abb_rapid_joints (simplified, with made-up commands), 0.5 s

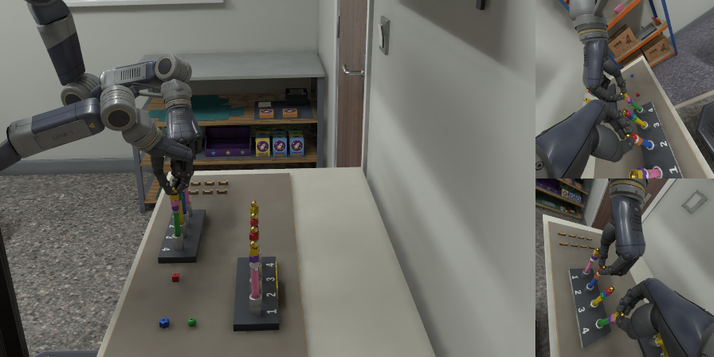R joints 49 -2 -56 106 20 -74 -34, 413 -83 939, -1 1 -100, 75 66 0, 4, tips 16 37 124, 23 55 124, 7 58 126, -10 40 59, -21 41 54. L joints 31 17 -53 93 43 -80 -52, 412 29 938, 1 1 -100, -23 97 0, 4, tips 16 -36 124, 24 -56 125, 5 -54 124, -9 -40 59, -21 -39 54. Torso joints 729. Base. Camera 631 -1271 1462, -1 92 -39, 100 0 -3
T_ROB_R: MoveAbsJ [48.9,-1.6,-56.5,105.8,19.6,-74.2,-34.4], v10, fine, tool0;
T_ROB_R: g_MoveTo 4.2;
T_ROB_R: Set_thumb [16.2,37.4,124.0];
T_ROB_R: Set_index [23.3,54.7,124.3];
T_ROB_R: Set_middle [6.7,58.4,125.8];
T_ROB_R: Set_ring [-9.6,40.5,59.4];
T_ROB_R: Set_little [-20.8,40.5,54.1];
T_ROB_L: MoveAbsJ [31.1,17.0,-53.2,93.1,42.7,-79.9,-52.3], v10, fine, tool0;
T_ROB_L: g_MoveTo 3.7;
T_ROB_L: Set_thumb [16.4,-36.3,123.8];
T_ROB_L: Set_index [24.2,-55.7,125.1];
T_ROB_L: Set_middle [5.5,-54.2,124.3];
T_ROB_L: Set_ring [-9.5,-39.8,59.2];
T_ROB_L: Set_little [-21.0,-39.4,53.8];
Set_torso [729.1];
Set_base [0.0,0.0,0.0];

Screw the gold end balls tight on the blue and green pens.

T_ROB_R: MoveAbsJ [59.0,-18.9,-76.5,106.6,-34.4,-67.8,26.0], v200, fine, tool0;
T_ROB_R: g_MoveTo 0.0;
T_ROB_R: Set_thumb [16.8,50.7,119.5];
T_ROB_R: Set_index [22.5,51.2,123.0];
T_ROB_R: Set_middle [5.7,48.4,121.8];
T_ROB_R: Set_ring [-10.5,42.1,56.3];
T_ROB_R: Set_little [-21.3,41.5,51.5];
T_ROB_L: MoveAbsJ [16.9,40.0,-56.0,68.5,68.9,-96.6,-93.7], v200, fine, tool0;
T_ROB_L: g_MoveTo 0.0;
T_ROB_L: Set_thumb [16.1,-48.6,119.7];
T_ROB_L: Set_index [22.7,-48.9,122.4];
T_ROB_L: Set_middle [6.4,-51.1,123.4];
T_ROB_L: Set_ring [-10.5,-41.6,56.7];
T_ROB_L: Set_little [-21.0,-40.4,52.4];
Set_base [-0.2,0.2,0.0];
